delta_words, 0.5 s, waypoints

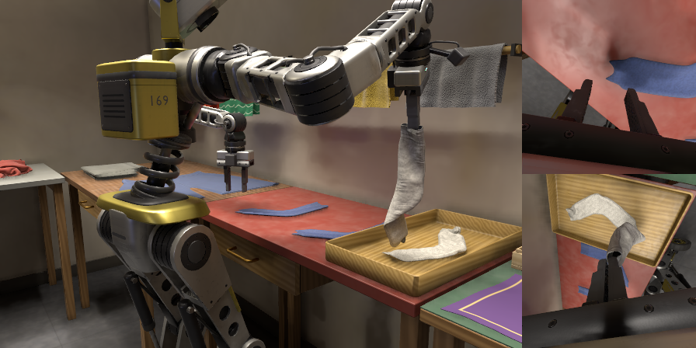R 309 55 855, 17 94 30, -45 34 -82, 2. L -85 288 1323, 0 100 0, 94 0 -35, 45. Base. Camera 1130, 0 18 98, 100 2 0

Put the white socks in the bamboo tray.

R right 1 ccw 3 close 1 L right 0 B500500500
